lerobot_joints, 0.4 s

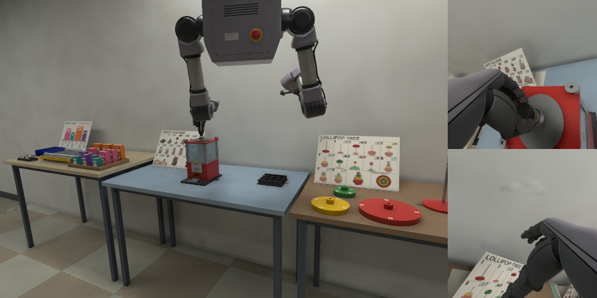R joints 5 12 122 146 92 -150, 480 -353 434, 5 -38 -92, 70 -64 30, 96, tips 15 -12 123, 26 105 124, 5 106 125, -16 106 122, -40 102 103. L joints 8 -3 92 -20 -65 21, 524 301 309, -1 8 -100, -94 -35 -2, 28, tips 16 -25 124, 22 -67 126, 5 -68 125, -12 -43 55, -28 -40 51. Torso joints 775. Base. Camera -1117 -57 524, 97 13 -20, 13 -99 -4
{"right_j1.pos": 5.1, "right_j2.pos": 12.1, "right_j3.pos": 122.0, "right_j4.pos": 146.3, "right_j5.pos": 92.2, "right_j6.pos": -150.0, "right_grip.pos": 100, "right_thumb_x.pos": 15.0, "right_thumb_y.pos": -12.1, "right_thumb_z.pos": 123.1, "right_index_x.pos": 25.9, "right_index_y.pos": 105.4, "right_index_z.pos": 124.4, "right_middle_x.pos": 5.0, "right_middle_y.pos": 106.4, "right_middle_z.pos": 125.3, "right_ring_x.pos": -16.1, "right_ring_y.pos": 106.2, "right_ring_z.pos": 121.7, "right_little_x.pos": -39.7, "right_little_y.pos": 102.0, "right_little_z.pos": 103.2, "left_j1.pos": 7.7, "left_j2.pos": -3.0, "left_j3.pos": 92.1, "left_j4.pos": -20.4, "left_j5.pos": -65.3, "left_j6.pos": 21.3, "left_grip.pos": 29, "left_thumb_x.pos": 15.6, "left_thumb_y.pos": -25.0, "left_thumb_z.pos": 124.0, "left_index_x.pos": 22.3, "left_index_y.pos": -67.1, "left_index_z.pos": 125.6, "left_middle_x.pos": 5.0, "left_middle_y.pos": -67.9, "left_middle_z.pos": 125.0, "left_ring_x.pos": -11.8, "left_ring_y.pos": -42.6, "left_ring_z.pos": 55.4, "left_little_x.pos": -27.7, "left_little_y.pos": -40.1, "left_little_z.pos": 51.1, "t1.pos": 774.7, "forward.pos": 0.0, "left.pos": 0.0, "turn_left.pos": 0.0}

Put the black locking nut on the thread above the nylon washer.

{"right_j1.pos": 5.1, "right_j2.pos": 12.2, "right_j3.pos": 122.0, "right_j4.pos": 146.2, "right_j5.pos": 92.1, "right_j6.pos": -150.0, "right_grip.pos": 100, "right_thumb_x.pos": 15.0, "right_thumb_y.pos": -12.0, "right_thumb_z.pos": 123.1, "right_index_x.pos": 25.9, "right_index_y.pos": 105.4, "right_index_z.pos": 124.4, "right_middle_x.pos": 5.0, "right_middle_y.pos": 106.3, "right_middle_z.pos": 125.3, "right_ring_x.pos": -16.1, "right_ring_y.pos": 106.2, "right_ring_z.pos": 121.8, "right_little_x.pos": -39.7, "right_little_y.pos": 102.0, "right_little_z.pos": 103.2, "left_j1.pos": 8.7, "left_j2.pos": 12.9, "left_j3.pos": 95.9, "left_j4.pos": 30.0, "left_j5.pos": -69.9, "left_j6.pos": -33.0, "left_grip.pos": 13, "left_thumb_x.pos": 17.7, "left_thumb_y.pos": -43.6, "left_thumb_z.pos": 119.0, "left_index_x.pos": 21.2, "left_index_y.pos": -56.4, "left_index_z.pos": 122.8, "left_middle_x.pos": 5.0, "left_middle_y.pos": -58.9, "left_middle_z.pos": 121.8, "left_ring_x.pos": -11.6, "left_ring_y.pos": -42.7, "left_ring_z.pos": 55.4, "left_little_x.pos": -27.3, "left_little_y.pos": -39.4, "left_little_z.pos": 51.6, "t1.pos": 774.6, "forward.pos": 0.1, "left.pos": 0.0, "turn_left.pos": 0.0}
